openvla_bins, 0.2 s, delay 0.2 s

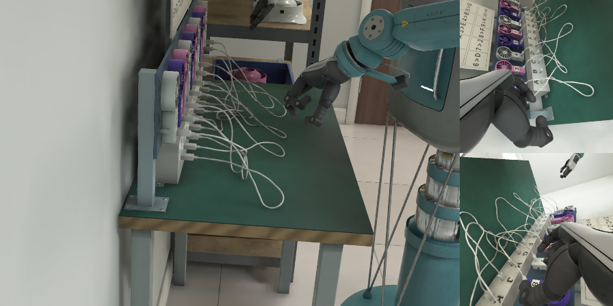R 60 -350 1810, -54 76 35, -4 39 -92, 39, tips 15 10 115, 15 84 116, 6 43 74. L 121 -57 1195, -49 87 10, 48 36 -80, 18, tips 17 -24 106, 17 -70 108, 7 -44 75. Base. Camera 605, 6 -92 -39

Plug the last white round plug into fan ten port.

128 128 128 128 128 128 105 128 128 128 128 128 128 128 128 128 128 128 128 128 128 128 47 128 128 128 128 128 128 128 128 128 128 128 128
